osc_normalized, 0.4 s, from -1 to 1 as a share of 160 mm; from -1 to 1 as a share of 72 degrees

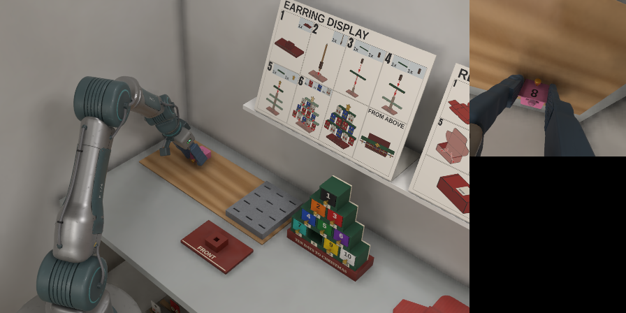R 640 266 25, 45 0 -89, -1 100 0, 43. Base. Camera -416 -935 1277, 57 54 -62, 69 -72 0

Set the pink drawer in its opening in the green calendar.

[0.003, 0.003, 0.085, -0.001, 0.001, -0.007, 0.13, 0.000, 0.000, 0.000]
